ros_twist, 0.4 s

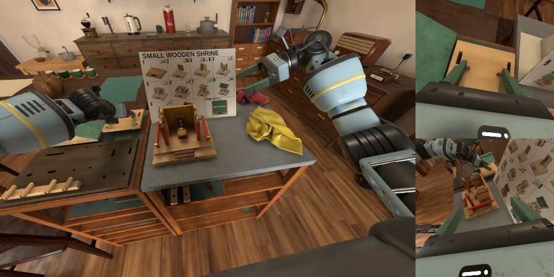R 657 -218 1027, 14 89 -45, 99 -16 -1, 110. L 779 272 858, 71 0 -70, 0 -100 0, 77. Base. Head -10 46. Camera 218 -14 1232, 68 -12 -72, -17 -98 0

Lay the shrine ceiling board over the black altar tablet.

right_twist: {linear: {x: 0.000, y: 0.000, z: 0.000}, angular: {x: 0.00, y: 0.00, z: 0.00}}
right_gripper: {position: 0.110}
left_twist: {linear: {x: -0.128, y: -0.006, z: 0.146}, angular: {x: 0.00, y: 0.01, z: 0.00}}
left_gripper: {position: 0.067}
cmd_vel: {linear: {x: 0.000, y: 0.000}, angular: {z: 0.000}}
head: {pan: 0.00, tilt: 0.00}
